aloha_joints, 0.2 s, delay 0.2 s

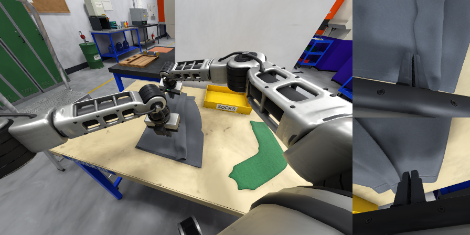R joints 94 24 -111 56 -105 61 -99, 677 -257 67, 45 -24 -86, 63 77 12, 3. L joints 82 0 -89 86 -107 75 48, 419 -136 62, 16 -25 -96, -64 -77 9, 2. Torso joints 348. Base. Head -24 41. Camera 117 -34 429, 69 -31 -66, -41 -91 0
[1.432, -0.005, -1.553, 1.495, -1.860, 1.318, 0.837, 0.02, 1.634, 0.425, -1.938, 0.974, -1.830, 1.072, -1.728, 0.03, 0.348, 0.000, 0.000, 0.000, -0.420, 0.722]

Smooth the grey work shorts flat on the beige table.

[1.367, 0.034, -1.538, 1.406, -1.815, 1.248, 0.709, 0.05, 1.582, 0.344, -1.944, 0.884, -1.808, 1.107, -1.755, 0.06, 0.348, 0.000, 0.000, 0.000, -0.420, 0.722]
